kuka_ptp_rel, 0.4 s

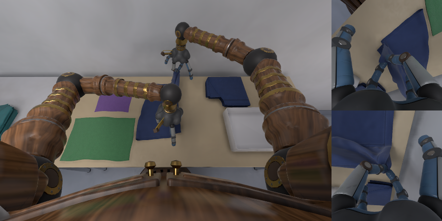R joints 24 74 -91 68 76 -83 88, 809 -115 987, -1 0 -100, 74 -68 -1, 0, tips 0 -11 174, 115 0 177, 1 9 172, -116 0 177. L joints 25 65 -102 131 63 -98 26, 384 -29 1011, 0 0 -100, -17 99 0, 0, tips 0 8 176, 115 0 177, -1 -10 175, -116 0 177. Torso joints 480. Base. Camera 103 -3 1705, 46 -1 -89, -3 -100 0

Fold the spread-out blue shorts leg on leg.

R: PTP_REL {A1 0.00, A2 -0.02, A3 -0.01, A4 -0.05, A5 -0.01, A6 0.02, A7 -0.04}
L: PTP_REL {A1 0.16, A2 0.01, A3 -0.11, A4 0.01, A5 -0.06, A6 0.07, A7 -0.11}
